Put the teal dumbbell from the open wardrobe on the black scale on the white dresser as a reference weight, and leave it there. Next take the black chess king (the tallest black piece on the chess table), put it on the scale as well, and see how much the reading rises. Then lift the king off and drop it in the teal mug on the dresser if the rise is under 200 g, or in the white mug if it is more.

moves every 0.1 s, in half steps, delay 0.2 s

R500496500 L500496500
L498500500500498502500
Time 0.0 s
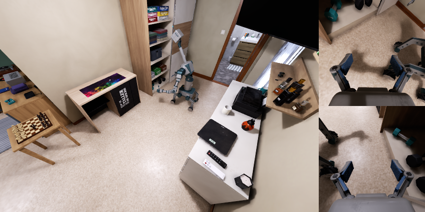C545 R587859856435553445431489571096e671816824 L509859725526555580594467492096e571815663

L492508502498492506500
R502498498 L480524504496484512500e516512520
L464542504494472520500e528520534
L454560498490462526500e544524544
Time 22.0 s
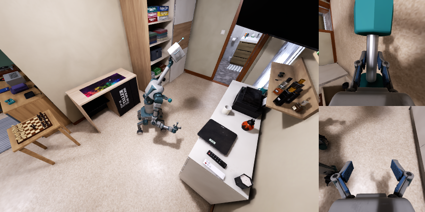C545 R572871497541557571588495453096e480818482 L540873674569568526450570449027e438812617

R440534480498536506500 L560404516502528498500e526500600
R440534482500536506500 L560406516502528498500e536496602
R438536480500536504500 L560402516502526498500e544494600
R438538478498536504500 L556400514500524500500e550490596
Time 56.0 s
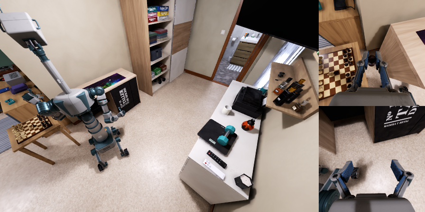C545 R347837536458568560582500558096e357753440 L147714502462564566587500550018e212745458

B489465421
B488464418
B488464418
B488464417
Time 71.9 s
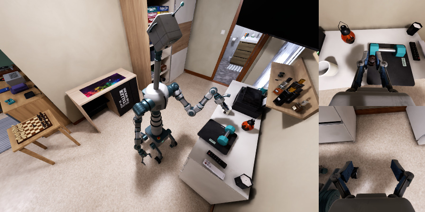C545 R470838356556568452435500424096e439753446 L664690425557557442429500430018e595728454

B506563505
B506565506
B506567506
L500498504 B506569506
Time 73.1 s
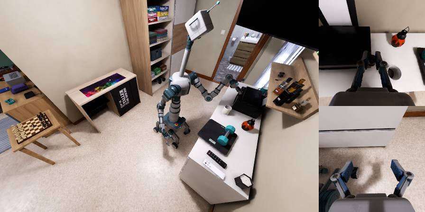C545 R547837416558568455439500421096e514753507 L737690496561557445433500426018e669728523

B507574506
B506572506
B506572506
B506570506
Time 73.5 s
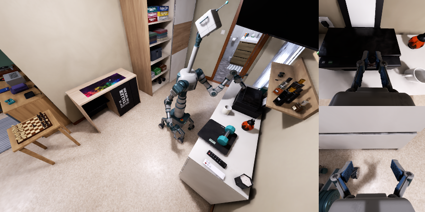C545 R570837436559568456440500420096e532753523 L758690519561557446434500425018e687728542

B506569506
B506567506
B506565506
B505563505
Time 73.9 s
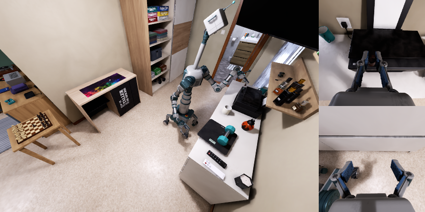C545 R597837460560568457442500419096e561753549 L784690546562558447435500424018e715728571

B505561505
B505558505
B505555505
B505552504
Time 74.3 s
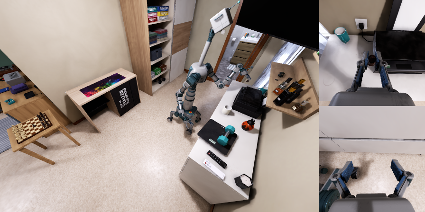C545 R619837479560568458443500418096e580753567 L804690569563557448437500423018e734728592

B505548504
B504545504
B503542503
B503538503
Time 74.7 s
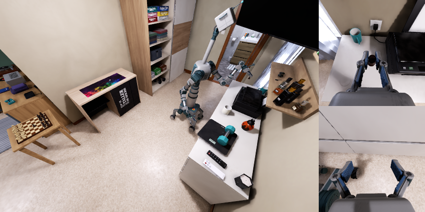C545 R634837493561568459444500417096e592753578 L819690585564558449437500422018e746728604

B503534503
B503530502
B502525502
B502521502
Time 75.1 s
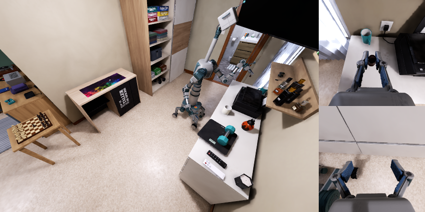C545 R647837505561568460445500416096e604753590 L830690599564557449438500421018e758728618

B502517502
B501513501
B501508501
B500504500
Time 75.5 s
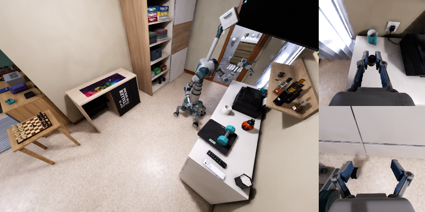C545 R655837513561568460446500416096e612753598 L838690608565557450439500421018e765728626

hold
hold
hold
hold
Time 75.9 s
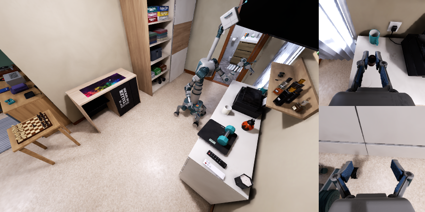C545 R656837514561568460446500416096e612753598 L839690609565557450439500421018e766728627

hold
hold
hold
L508504490
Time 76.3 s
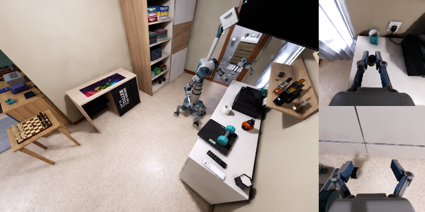C545 R655837514561568460446500416096e612753599 L838690609565557450439500421018e766728627

L522512478502498502500e492494480
L532520466e486486458
L540524456502498502500e482480450
L546528448504496504500e488480464
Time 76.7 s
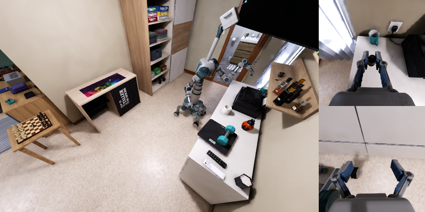C545 R655837514561568460446500416096e612753599 L841692607564558450439500421018e765727626

L550530446504496504500e498484480
L554534444504496504500e506484488
L554534442e510482492
L552532444502498502500
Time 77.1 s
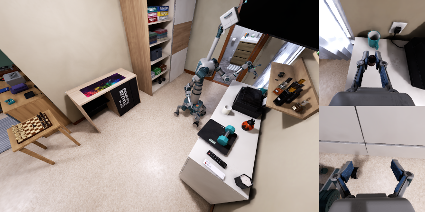C545 R655837514561568460446500416096e612753599 L852699596563562453440500420018e764723618

L550530448502496502500
L544524456502496502500
L534520464502498502500
L524514474502498500500
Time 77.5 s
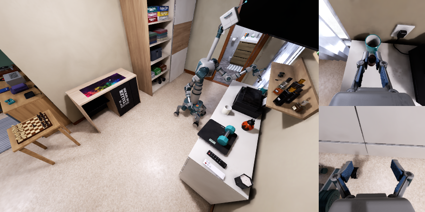C545 R655837514561568460446500416096e612753599 L864707584562565456442500419018e766718616

L516506484
L506500492500500500500
hold
hold
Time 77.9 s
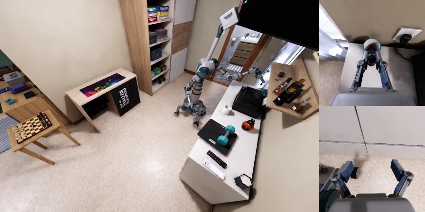C545 R655837514561568460446500416096e612753599 L870712578561567457443500418018e769714615

hold
hold
L498496502
L500496504
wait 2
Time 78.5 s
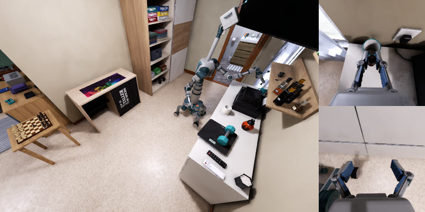C545 R655837514561568460446500416096e612753599 L871712578561567457443500418018e769713616

hold
L512494490
L528492476
L544492466
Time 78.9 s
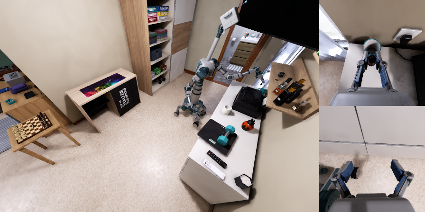C545 R655837514561568460446500416096e612753599 L871712577561567457443500418018e769713616

L550494462
L540512472
L524532482
L510542492
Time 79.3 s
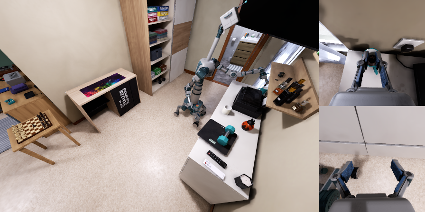C545 R655837514561568460446500416096e612753599 L882712570560567457442500418018e777699617

L502542498
L498542500
L496538500
L496530502
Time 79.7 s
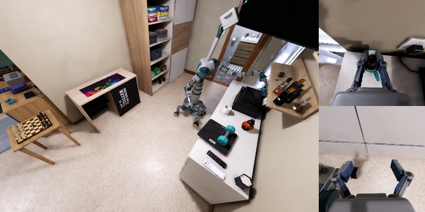C545 R655837514561568460446500416096e612753599 L884721569561567457443500418018e777700618

L496524502
hold
L498500502
hold
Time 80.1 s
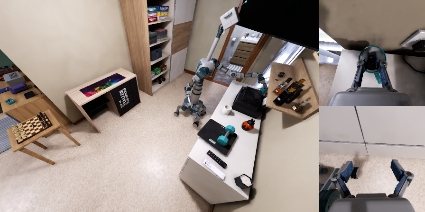C545 R655837514561568460446500416096e612753599 L884728569561567457443500418018e776703618

hold
L496496500500500500511
hold
hold
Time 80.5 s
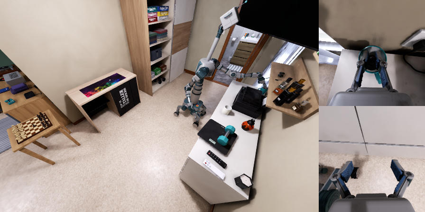C545 R655837514561568460446500416096e612753599 L884728569561567457443500418018e776703619

hold
L496494502
L494480504
L492464506
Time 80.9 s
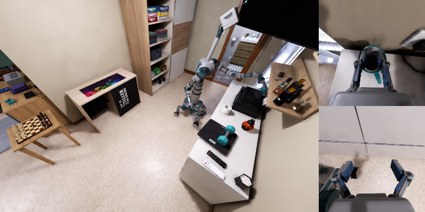C545 R655837514561568460446500416096e612753599 L884728568561567457443500418029e776703618

L486452510
L480448514500500500540
L470452522500500500540e488522498
L456458532500500500540
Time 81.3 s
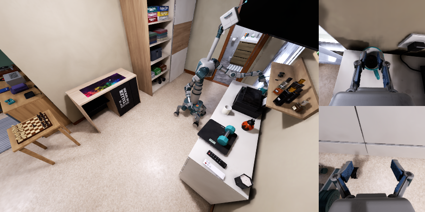C545 R655837514561568460446500416096e612753599 L882721570561567457443500418029e775703617

L446466540500500500540
L442470542500500500529
L448474538
L458478530
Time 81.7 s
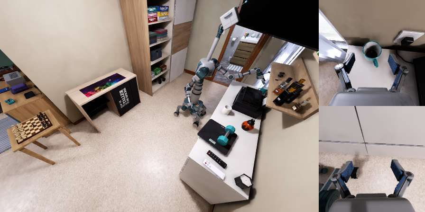C545 R655837514561568460446500416096e612753599 L871712578562566457443500418096e769714616

L470484522e484506486
L478490516e486500482
L488494508e494498490
hold
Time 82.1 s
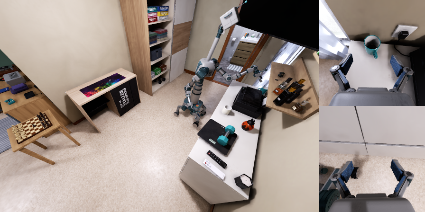C545 R655837514561568460446500416096e612753599 L864708583561566457443500418096e765717613

hold
hold
L498496502
hold
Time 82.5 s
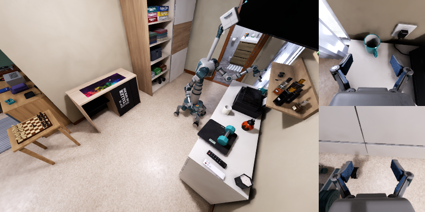C545 R655837514561568460446500416096e612753599 L863708583561567457443500418096e765717613

hold
hold
hold
hold
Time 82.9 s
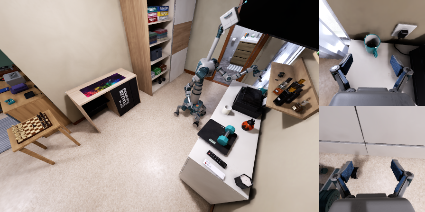C545 R655837514561568460446500416096e612753599 L863708583561567457443500418096e765717613

hold
hold
hold
hold
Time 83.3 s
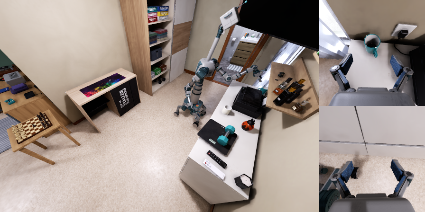C545 R655837514561568460446500416096e612753599 L863708583561567457443500418096e765717613

done
